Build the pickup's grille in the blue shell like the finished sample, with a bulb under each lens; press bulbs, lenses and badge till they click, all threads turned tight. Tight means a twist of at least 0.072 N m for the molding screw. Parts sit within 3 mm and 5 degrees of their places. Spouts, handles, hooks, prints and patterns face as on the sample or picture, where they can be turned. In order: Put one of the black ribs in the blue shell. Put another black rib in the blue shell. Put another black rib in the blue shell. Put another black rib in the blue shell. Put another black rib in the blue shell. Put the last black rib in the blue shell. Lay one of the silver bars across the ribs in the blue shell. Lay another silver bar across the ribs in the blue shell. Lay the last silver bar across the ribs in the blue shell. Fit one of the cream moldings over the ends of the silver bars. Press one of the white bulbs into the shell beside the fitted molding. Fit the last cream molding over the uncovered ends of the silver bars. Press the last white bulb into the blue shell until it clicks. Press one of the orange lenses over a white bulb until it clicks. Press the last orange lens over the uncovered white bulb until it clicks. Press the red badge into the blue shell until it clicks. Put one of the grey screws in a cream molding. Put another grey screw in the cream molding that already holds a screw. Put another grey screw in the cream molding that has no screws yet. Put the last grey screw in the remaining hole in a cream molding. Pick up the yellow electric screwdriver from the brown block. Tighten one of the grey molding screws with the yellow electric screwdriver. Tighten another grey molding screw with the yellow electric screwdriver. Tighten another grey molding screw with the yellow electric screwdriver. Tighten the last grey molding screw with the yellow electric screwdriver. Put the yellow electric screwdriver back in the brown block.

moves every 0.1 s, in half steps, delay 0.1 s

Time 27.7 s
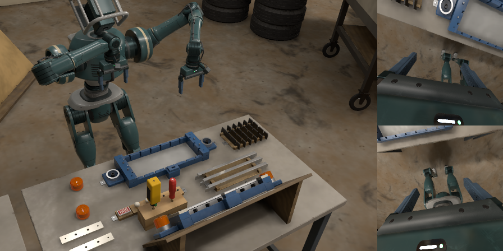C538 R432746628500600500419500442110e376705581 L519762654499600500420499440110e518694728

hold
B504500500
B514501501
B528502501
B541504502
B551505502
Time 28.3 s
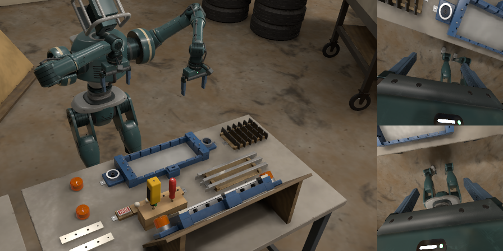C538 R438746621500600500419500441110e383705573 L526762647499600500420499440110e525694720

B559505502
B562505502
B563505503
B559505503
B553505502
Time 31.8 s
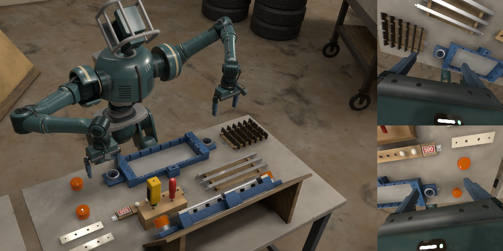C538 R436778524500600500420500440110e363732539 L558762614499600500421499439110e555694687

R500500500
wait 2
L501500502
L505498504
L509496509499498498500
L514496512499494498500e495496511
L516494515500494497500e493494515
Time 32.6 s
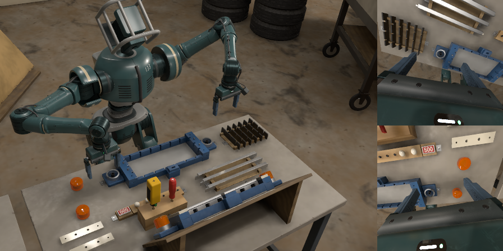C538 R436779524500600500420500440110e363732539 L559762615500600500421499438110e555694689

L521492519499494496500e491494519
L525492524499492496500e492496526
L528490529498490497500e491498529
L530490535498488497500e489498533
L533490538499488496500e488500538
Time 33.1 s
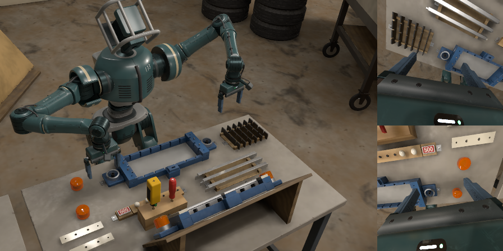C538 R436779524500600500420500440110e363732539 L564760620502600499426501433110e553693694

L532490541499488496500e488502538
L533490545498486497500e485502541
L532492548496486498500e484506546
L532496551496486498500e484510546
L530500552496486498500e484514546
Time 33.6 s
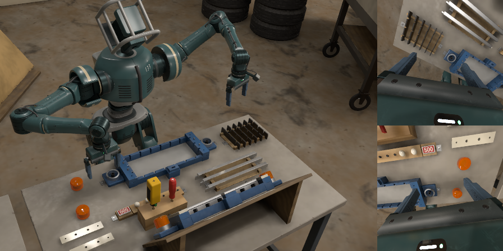C538 R436779524500600500420500440110e363732539 L574757632505600496435501424110e549695707

L527502554496484501500e485518548
L524506554494486502500e485522548
L522510554494486502500e486526545
L516516550494488505500e487530544
L513520545495488506500e489534543
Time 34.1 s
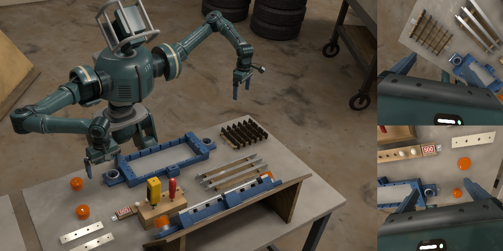C538 R436779524500600500420500440110e363732539 L580759645505600492444496417110e546699718

L511524542493490507500e491538539
L506530535493492507500e493546537
L500534527491494509500e495546531
L497536520491496509500e497548527
L495538514493500510500e501548522
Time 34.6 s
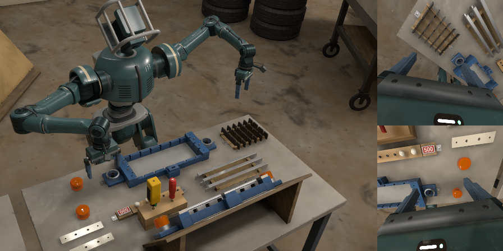C538 R436779524500600500420500440110e363732539 L582766655498599484452485413110e544713729

L491540504493502510500e507550513
L488540497494504509500e509552509
L486540491494506509500e509550506
L485538483494508509500e515548497
L484534477495510506500e515546494
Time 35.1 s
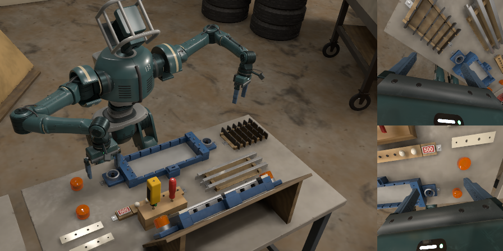C538 R436779524500600500420500440110e363732539 L579776655490597478452476416110e545724731

L482532471496512505500e519540486
L482528468496514505500e519534486
L484524467498514504500e522528482
L483520466500516503500e522522479
L483518466501516502500e522518476
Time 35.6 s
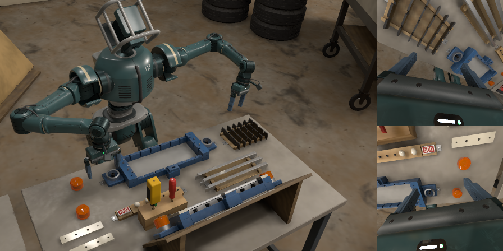C538 R436779524500600500420500440110e363733539 L574784647482596477443470424110e551735727

Re500492497 L485514469502516499500e521514475
L488510469500518497500
L489506471502518496500
L491506474505516496500
L494500477505514494500e517496475
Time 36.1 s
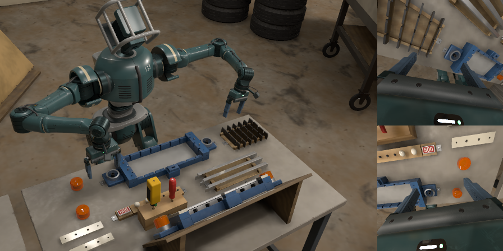C538 R436779524500600500420500440110e363732539 L571787640480596481432472432110e556737721

L497498482504514492500e516496478
L498498487506512491500
L501498487507512493500
L503494490507510493500
L505492494506510491500
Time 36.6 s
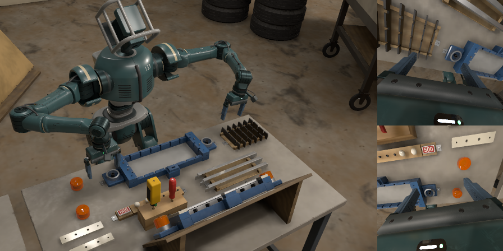C538 R436779524500600500420500440110e363731540 L570787635485598488422481440110e560737715

L506492498506508491500
L509492499506508491500
L508492501506506491500
L508492501506504491500
L507492503507504493500
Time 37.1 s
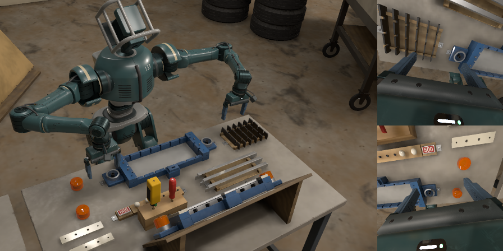C538 R436779524500600500420500440110e363731540 L572785634492600494417490446110e561737711

L507494503505504494500
L508494504504504495500
L507494503502502496500
L507494503502500496500
L504496502502500496500
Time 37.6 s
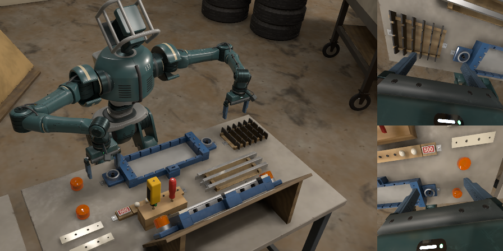C538 R436779524500600500420500440110e363731540 L574783635498600498415497448110e562737710

Le500486497
L500500500502502499500
hold
hold
hold
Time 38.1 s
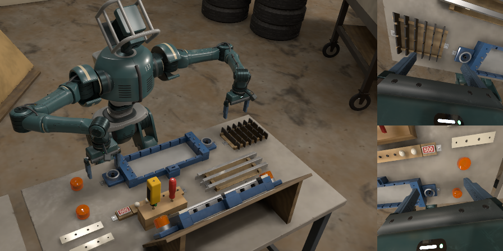C538 R436779524500600500420500440110e363731540 L575782635500600500414500449110e562736709

L501500502
L501500504
hold
hold
hold
L500510500500500500460
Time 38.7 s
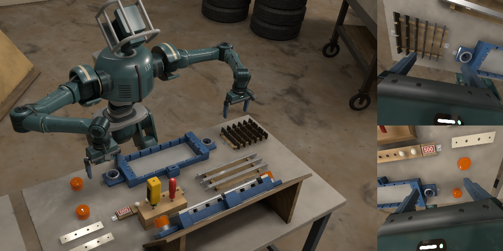C538 R436779524500600500420500440110e363731540 L575782636500600500414500449110e562736710

L500522500500500500460
L501542502500498500460
L503562500500498500460
L503580500500500500460
L502588499500500500460
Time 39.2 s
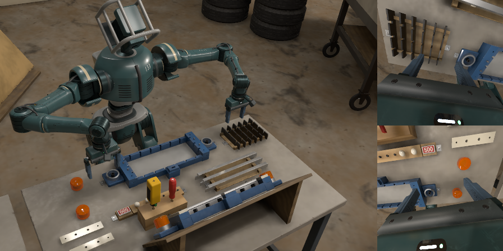C538 R436779524500600500420500440110e363731540 L575795636500600500415500448068e562738710

L500582500500500500460
L500570500500500500463
L500550500
L500530500
L501514502
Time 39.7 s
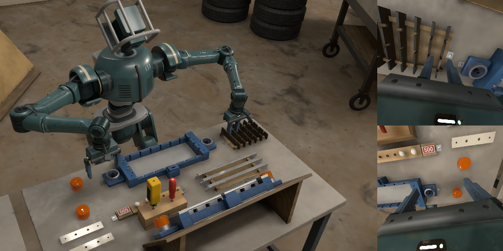C538 R436779524500600500420500440110e363731540 L575811636499600500415499448023e562741709

hold
L500500500
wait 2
L500500500
hold
L499500498
L498500497
hold
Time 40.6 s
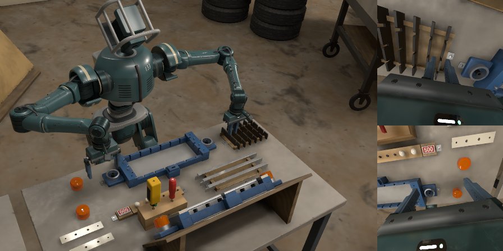C538 R436779524500600500420500440110e363731540 L575812635499600500415499448022e562741709

hold
hold
L500512500
L497522500
L497534500
L496538498502502499493
